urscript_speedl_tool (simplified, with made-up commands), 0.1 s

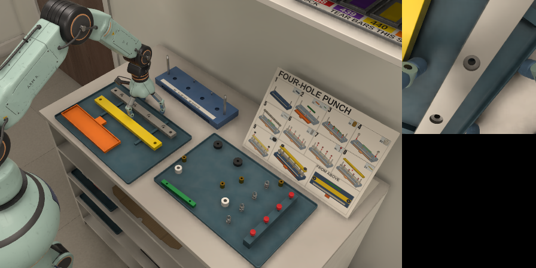R -213 1107 1177, 0 100 0, 71 0 70, 110, tips 0 -59 146, 53 37 146, -53 37 146. Base. Camera 1125, 0 73 69, 100 0 0

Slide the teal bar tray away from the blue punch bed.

speedl(in_tool([0.000, 0.000, 0.000, 0.00, 0.00, 0.00]), a=5)
rq_move(88)
set_thumb([0.000, 0.041, 0.000])
set_index([-0.045, -0.030, 0.000])
set_middle([0.050, -0.030, 0.001])
set_base([0.000, 0.000, 0.00])
